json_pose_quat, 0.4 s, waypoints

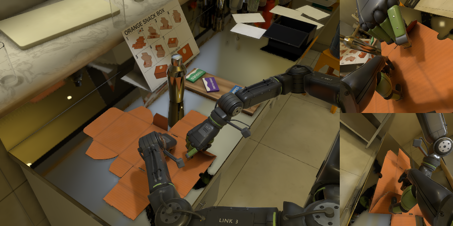R 469 -35 38, 21 0 -98, 26 96 6, 30, tips 16 16 107, 16 78 107, 6 44 74, -10 41 66, -22 39 60. L 578 16 0, 25 -1 -97, -3 100 -2, 29, tips 15 -16 107, 16 -78 108, 6 -44 75, -10 -41 66, -22 -39 59. Base. Camera 115 620 911, 43 -60 -67, -82 -58 -1
{"right": {"position": [0.469, -0.035, 0.038], "rotation": [0.106, 0.134, 0.985, 0.016], "gripper": 0.030, "thumb": [0.016, 0.016, 0.107], "index": [0.016, 0.078, 0.107], "middle": [0.006, 0.044, 0.074], "ring": [-0.010, 0.041, 0.066], "little": [-0.022, 0.039, 0.060]}, "left": {"position": [0.578, 0.016, 0.000], "rotation": [0.124, -0.014, 0.992, -0.008], "gripper": 0.029, "thumb": [0.015, -0.016, 0.107], "index": [0.016, -0.078, 0.108], "middle": [0.006, -0.044, 0.075], "ring": [-0.010, -0.041, 0.066], "little": [-0.022, -0.039, 0.059]}, "base": [0.000, 0.000, 0.000]}

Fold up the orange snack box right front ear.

{"right": {"position": [0.468, -0.021, 0.009], "rotation": [0.102, 0.092, 0.990, 0.012], "thumb": [0.015, 0.015, 0.107], "index": [0.016, 0.077, 0.107], "middle": [0.006, 0.044, 0.075], "little": [-0.021, 0.039, 0.060]}, "left": {"position": [0.575, 0.018, -0.021], "rotation": [0.120, -0.014, 0.993, -0.004], "gripper": 0.031, "thumb": [0.014, -0.015, 0.109], "index": [0.016, -0.078, 0.109], "little": [-0.021, -0.039, 0.059]}, "base": [0.001, 0.000, 0.000]}
